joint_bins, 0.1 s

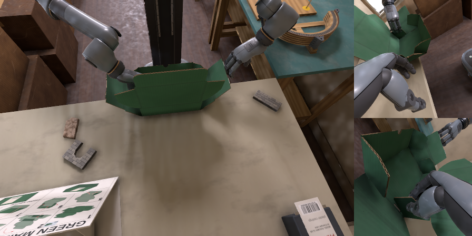R joints 21 64 -38 115 79 -46 -60, 536 -190 860, 39 -1 -92, 1 100 -1, 0, tips 17 39 123, 24 54 124, 6 52 124, -13 50 121. L joints 14 43 -13 115 73 -88 -44, 489 208 901, -1 6 -100, -18 98 6, 62, tips 17 -7 124, 27 -86 125, 6 -86 125, -16 -87 121. Torso joints 677. Base. Camera 986 -140 1520, -45 9 -89, 19 98 1

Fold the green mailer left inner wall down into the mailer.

128 128 128 128 128 128 128 0 128 128 128 128 128 128 128 128 128 128 128 128 136 128 122 132 125 121 137 167 128 128 128 128 128 128 128 128 128 128 128 128 128 128 128 128
